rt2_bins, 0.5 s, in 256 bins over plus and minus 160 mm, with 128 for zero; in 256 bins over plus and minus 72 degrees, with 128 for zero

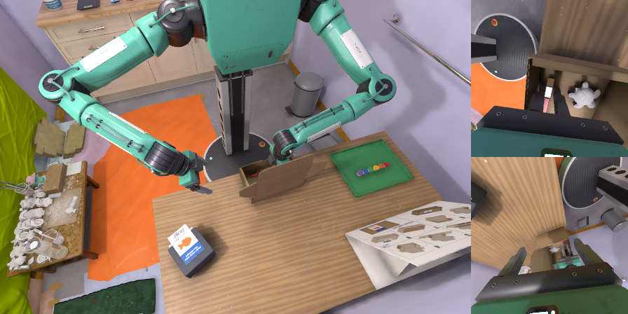R 476 -269 184, 0 49 -87, -99 14 8, 100. L 439 36 18, -6 0 -100, 100 3 -6, 18. Base. Camera 874 -264 896, -52 14 -84, 30 95 -3

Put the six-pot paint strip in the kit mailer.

0 128 128 128 128 128 128 23 129 144 196 128 128 128 213 128 128 128
